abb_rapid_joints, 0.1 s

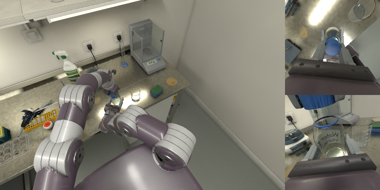R joints -27 95 41 16 74 -80 155, 578 -164 83, 71 -70 -2, -70 -71 -3, 69. L joints -34 71 -1 59 0 40 158, 552 -143 182, 17 -12 -98, -83 -56 -8, 42. Torso joints 943. Camera 7 -38 908, 50 -29 -82, -51 -86 0
T_ROB_R: MoveAbsJ [-26.9,95.2,40.8,16.4,73.9,-80.4,155.2], vmax, fine, tool0;
T_ROB_R: g_MoveTo 69.4;
T_ROB_L: MoveAbsJ [-34.1,70.6,-1.4,59.1,0.1,39.7,157.6], vmax, fine, tool0;
T_ROB_L: g_MoveTo 41.9;
Set_torso [942.7];

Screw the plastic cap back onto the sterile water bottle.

T_ROB_R: MoveAbsJ [-27.2,94.9,41.0,16.4,74.0,-81.6,155.2], vmax, fine, tool0;
T_ROB_R: g_MoveTo 60.3;
T_ROB_L: MoveAbsJ [-34.2,72.1,-1.3,57.9,-1.0,39.4,155.7], vmax, fine, tool0;
T_ROB_L: g_MoveTo 32.2;
